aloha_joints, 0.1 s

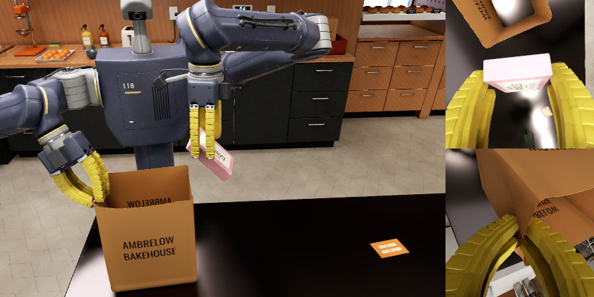R joints 89 48 -69 122 -119 93 -122, 545 -138 1181, 31 42 -85, 11 88 47, 0. L joints 119 25 -94 89 -106 122 -88, 572 104 1304, 1 0 -100, -93 36 -1, 70. Camera 1206 -18 1662, -84 21 -49, 24 97 0
[2.085, 0.442, -1.645, 1.560, -1.843, 2.128, -1.536, 0.64, 1.545, 0.835, -1.208, 2.134, -2.083, 1.626, -2.131, 0.00]

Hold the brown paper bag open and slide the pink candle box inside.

[2.068, 0.355, -1.589, 1.521, -1.833, 2.128, -1.380, 0.61, 1.545, 0.836, -1.207, 2.135, -2.083, 1.626, -2.131, 0.00]
